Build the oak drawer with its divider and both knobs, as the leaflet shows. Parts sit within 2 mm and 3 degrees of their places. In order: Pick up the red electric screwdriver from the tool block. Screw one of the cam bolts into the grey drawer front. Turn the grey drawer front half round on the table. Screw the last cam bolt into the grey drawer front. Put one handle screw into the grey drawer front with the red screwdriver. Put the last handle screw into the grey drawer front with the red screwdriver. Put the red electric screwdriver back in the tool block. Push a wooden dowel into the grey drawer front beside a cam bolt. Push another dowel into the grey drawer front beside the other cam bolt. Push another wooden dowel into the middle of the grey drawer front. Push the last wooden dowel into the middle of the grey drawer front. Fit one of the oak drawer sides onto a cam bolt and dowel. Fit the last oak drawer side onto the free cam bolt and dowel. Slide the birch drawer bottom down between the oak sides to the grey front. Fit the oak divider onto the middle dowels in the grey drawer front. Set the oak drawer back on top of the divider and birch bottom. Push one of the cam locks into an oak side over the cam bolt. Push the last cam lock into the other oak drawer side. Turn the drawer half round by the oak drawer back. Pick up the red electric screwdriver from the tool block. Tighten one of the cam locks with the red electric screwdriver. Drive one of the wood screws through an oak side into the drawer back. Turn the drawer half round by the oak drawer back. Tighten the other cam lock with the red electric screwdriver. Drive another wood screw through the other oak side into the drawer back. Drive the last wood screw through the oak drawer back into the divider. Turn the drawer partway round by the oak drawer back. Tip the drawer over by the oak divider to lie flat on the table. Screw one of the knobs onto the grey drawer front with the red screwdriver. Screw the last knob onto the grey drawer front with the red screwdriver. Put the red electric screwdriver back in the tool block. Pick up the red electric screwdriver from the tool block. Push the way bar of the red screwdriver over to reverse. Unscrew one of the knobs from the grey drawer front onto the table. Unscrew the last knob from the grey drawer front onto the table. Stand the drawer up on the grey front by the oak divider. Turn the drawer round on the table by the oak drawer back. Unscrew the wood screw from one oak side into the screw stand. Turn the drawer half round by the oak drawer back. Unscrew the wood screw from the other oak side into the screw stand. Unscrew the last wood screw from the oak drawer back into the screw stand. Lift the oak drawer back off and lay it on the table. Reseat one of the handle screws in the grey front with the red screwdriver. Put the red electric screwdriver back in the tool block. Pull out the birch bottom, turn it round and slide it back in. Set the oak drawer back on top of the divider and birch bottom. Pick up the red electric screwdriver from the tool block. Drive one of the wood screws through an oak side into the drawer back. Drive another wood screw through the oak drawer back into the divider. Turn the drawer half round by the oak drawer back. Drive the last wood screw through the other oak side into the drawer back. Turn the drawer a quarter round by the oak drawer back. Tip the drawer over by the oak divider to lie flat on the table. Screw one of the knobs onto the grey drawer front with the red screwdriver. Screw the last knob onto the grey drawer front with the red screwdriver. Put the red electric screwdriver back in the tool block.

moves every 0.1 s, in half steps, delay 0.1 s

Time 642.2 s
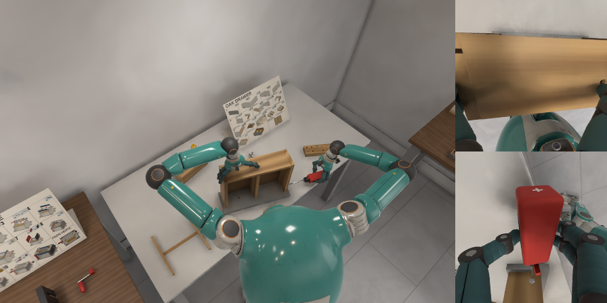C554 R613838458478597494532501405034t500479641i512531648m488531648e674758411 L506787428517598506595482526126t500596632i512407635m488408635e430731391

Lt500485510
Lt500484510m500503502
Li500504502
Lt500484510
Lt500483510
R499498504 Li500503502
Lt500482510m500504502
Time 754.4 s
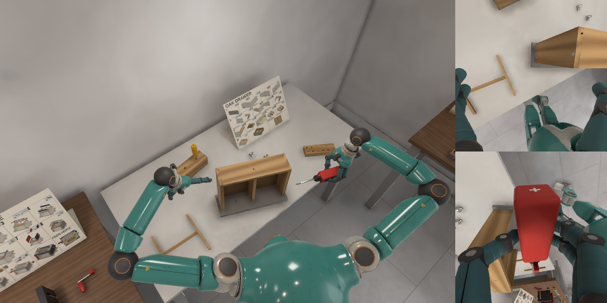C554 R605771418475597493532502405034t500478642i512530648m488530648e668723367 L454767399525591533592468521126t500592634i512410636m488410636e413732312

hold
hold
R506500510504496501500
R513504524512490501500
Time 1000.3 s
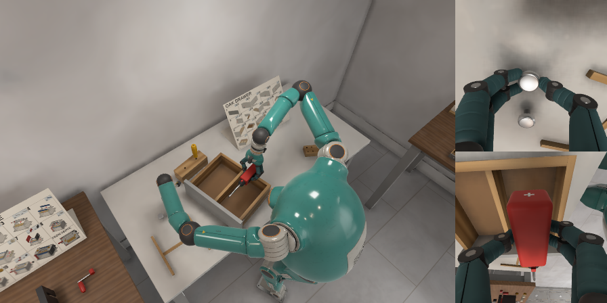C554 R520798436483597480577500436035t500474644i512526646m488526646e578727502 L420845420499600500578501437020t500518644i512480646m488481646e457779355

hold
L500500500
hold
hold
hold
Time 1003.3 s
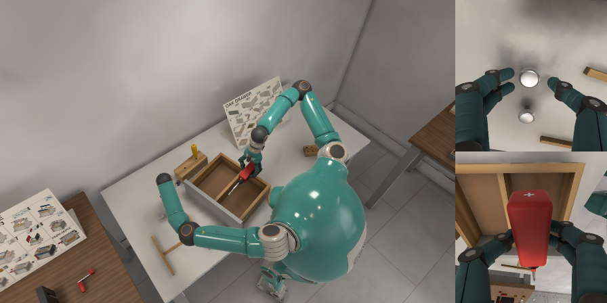C554 R518798440483597484579504439035t500474644i512526646m488526646e578727502 L420843420499600500577501437046t500532646i512469646m488469647e456778354

R451474587538468511500 L506436518498500501500t500489497i500508498m500508498
R454474590540466512500e504482493 L511422531t500502501i500499501m500499501
R457470595545464510500 L520406548497500503500
R465470597547462511500 L528398556495500503500m500497501
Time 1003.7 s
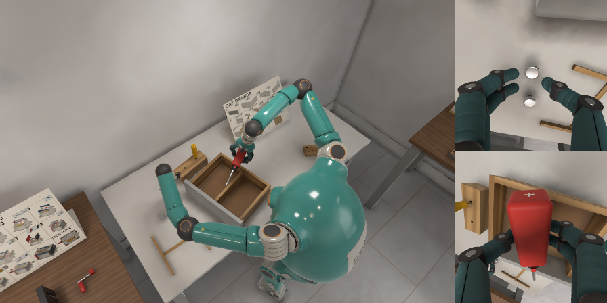C554 R507792460476597510591526466035t500474644i512526646m488526646e578724500 L422828425498600499577501437033t500525644i512474646m488474646e456772357

R477472591546462513500 L533400559495500503500
R487472589548462513500 L539404561495500503500
R499470584546464513500 L550412557495500505500
R512470581546464513500e564496515 L562418558495500505500e526448557
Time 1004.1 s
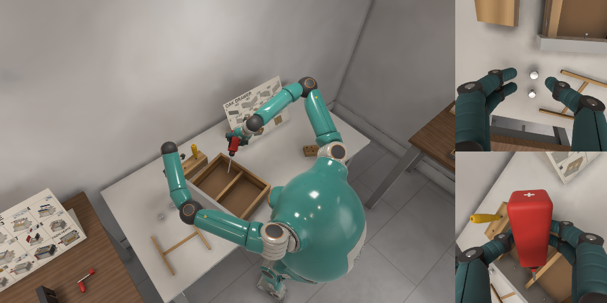C554 R502787478464588531593538499035t500474644i512526646m488526646e583722501 L428809436496600496577500437039t500529646i512472647m488472647e458762369

R525472576546462513500e582502517 L577432555495502505500e527450552
R538472575547462511500e599510517 L589446550493502504500e527446543
R553476572545462510500e618520515 L602466540493500504500e523446532
R563474566544464512500e636528505 L607482533495500503500e522458528
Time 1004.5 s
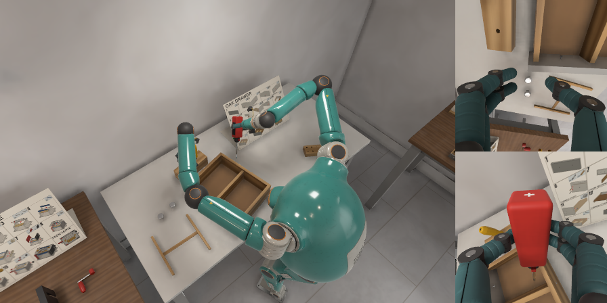C554 R508780498444568547582538542035t500474644i512526646m488526646e601723505 L447793448491599490577500436039t500529646i512472647m488472647e464751380

R576470563546464513500 L611496526495500503500e523466526
R586474561547462511500 L616512523495500503500e524480530
R593474559545464510500 L617520517495500503500e523496532
R596474555542466512500 L616524515e527494533
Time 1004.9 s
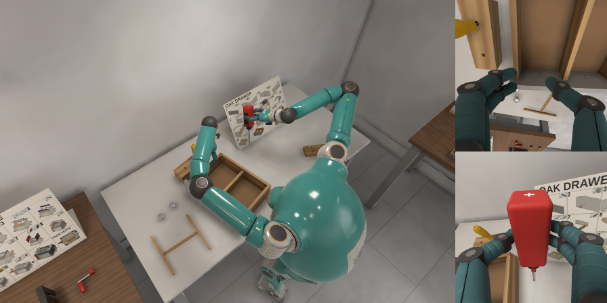C554 R524774512426546548563524574035t500474644i512526646m488526646e633731503 L472793454488598487577501436039t500529646i512472647m488472647e469743386

R595476551541468510500 L615530510498500501500e531490534
R590478544537470509500t500542476m500463482 L611536508497500503500e536500541
R568484532527476506500e576528430 L605544506496500501500e536516541
R543488520518486504500e543522457 L594548503496500501500
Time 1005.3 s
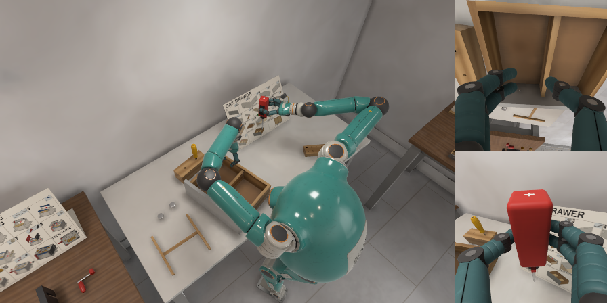C554 R543769522413528541543504590035t500474644i512526646m488526646e664738485 L496800455486598484577501436039t500529646i512472647m488472647e475742394

R517492508510494502500 L560562498
R503498503 L527572492
L504560491
L498542491
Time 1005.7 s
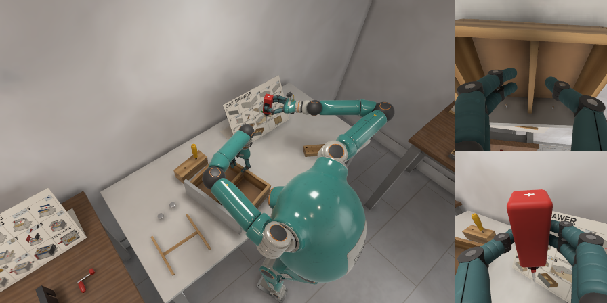C554 R547768523411524538539499592035t500474644i512526646m488526646e669742479 L507812455485597483577500436039t500529646i512472647m488472647e480749399

L497522495
hold
L498500500
hold
hold
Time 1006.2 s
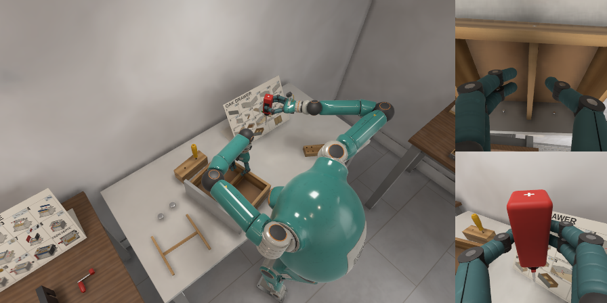C554 R547768523411524538539499592035t500474644i512526646m488526646e669741480 L507818454485597483577500436039t500529646i512472647m488472647e479752399

hold
L499514496t500497499i500503499m500502499
L498530491t500492498i500506498m500506498
L494546488t500497499i500503499m500503499
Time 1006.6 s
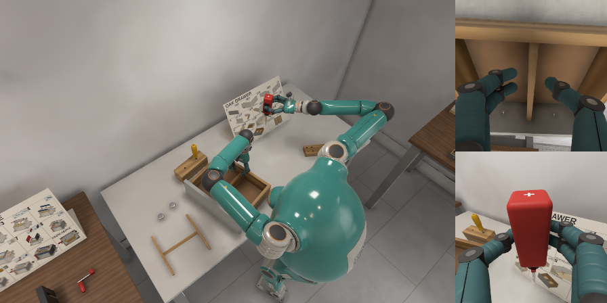C554 R547768523411524538539499592035t500474644i512526646m488526646e669741480 L506820453485597483577500436037t500527645i512473646m488473646e478753399

L493552488t500493498i500506499m500506499e494522492
L493556486t500504501i500498501m500498501
L494548490
L496540491t500505502
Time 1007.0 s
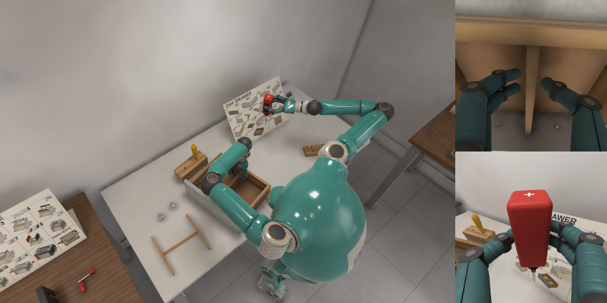C554 R547768523411524538539499592035t500474644i512526646m488526646e669741480 L505831451485597483577500436030t500524644i512477646m488477646e477758397

L495528495500502500500
hold
L500504500
L500500500
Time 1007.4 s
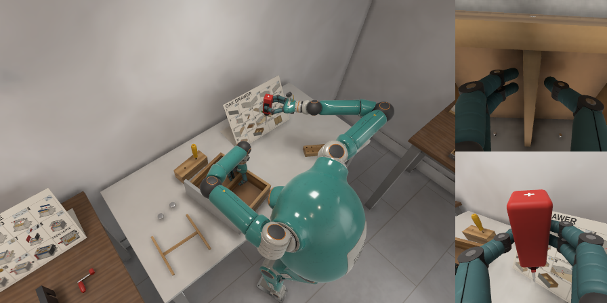C554 R547768523411524538539499592035t500474644i512526646m488526646e669741480 L504836450485597483576500435036t500527646i512475646m488474646e477762396

hold
Lt500495500i500504500m500503500
Li500505500m500504500
Lt500494500m500504500
Lt500494500i500505500m500504500
Lt500495500i500505500m500504500
